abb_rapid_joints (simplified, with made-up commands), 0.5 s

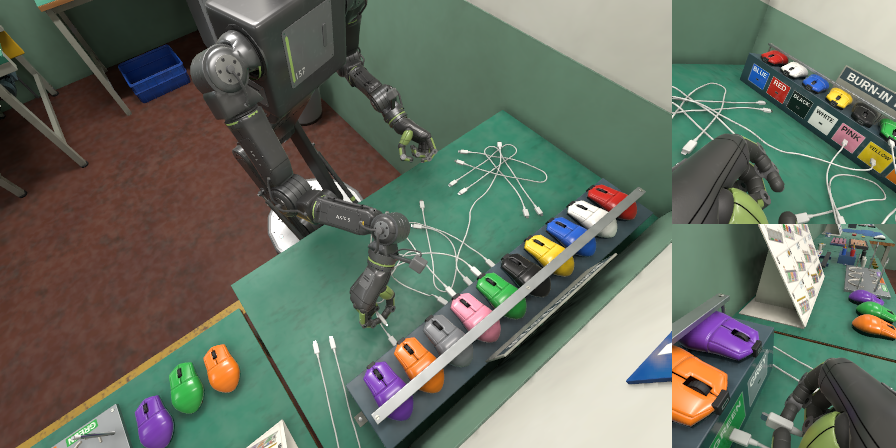R joints 31 7 -7 82 -35 -96 111, 582 -355 90, 50 -13 -85, -26 -96 0, 0, tips 19 36 106, 19 55 107, 6 45 63, -11 43 55, -22 42 51. L joints -18 16 -24 128 -15 -40 95, 403 73 95, 50 -72 -47, -82 -57 0, 10, tips 17 -29 106, 17 -65 108, 6 -43 74, -10 -40 66, -21 -39 59. Torso joints 459. Base. Camera 639 -524 855, -34 34 -87, 77 63 -5
T_ROB_R: MoveAbsJ [31.2,6.8,-7.3,81.9,-35.3,-96.1,110.9], v10, fine, tool0;
T_ROB_R: g_MoveTo 0.0;
T_ROB_R: Set_thumb [18.8,36.0,106.1];
T_ROB_R: Set_index [18.9,54.5,107.2];
T_ROB_R: Set_middle [6.5,45.1,62.6];
T_ROB_R: Set_ring [-10.5,43.4,55.5];
T_ROB_R: Set_little [-22.1,41.9,50.6];
T_ROB_L: MoveAbsJ [-18.2,16.2,-23.8,128.1,-14.8,-39.7,95.0], v10, fine, tool0;
T_ROB_L: g_MoveTo 9.8;
T_ROB_L: Set_thumb [17.5,-29.4,106.4];
T_ROB_L: Set_index [17.4,-64.9,108.0];
T_ROB_L: Set_middle [6.3,-43.4,74.0];
T_ROB_L: Set_ring [-9.8,-40.2,66.2];
T_ROB_L: Set_little [-21.4,-39.0,59.4];
Set_torso [459.2];
Set_base [0.0,0.0,0.0];

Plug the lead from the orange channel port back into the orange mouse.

T_ROB_R: MoveAbsJ [18.0,10.8,-8.1,91.3,-32.2,-95.3,114.5], v200, fine, tool0;
T_ROB_R: Set_thumb [18.8,42.0,103.1];
T_ROB_R: Set_index [19.9,49.5,104.9];
T_ROB_R: Set_middle [6.5,44.4,63.2];
T_ROB_R: Set_ring [-10.8,43.8,55.3];
T_ROB_R: Set_little [-21.6,41.9,50.6];
T_ROB_L: MoveAbsJ [-18.1,16.2,-23.8,128.0,-14.7,-39.7,95.0], v10, fine, tool0;
T_ROB_L: g_MoveTo 9.9;
T_ROB_L: Set_thumb [17.4,-28.6,106.5];
T_ROB_L: Set_index [17.5,-65.2,107.8];
T_ROB_L: Set_middle [6.3,-43.6,74.0];
T_ROB_L: Set_ring [-9.8,-40.2,65.9];
T_ROB_L: Set_little [-20.8,-39.3,58.8];
Set_base [0.0,0.2,0.0];
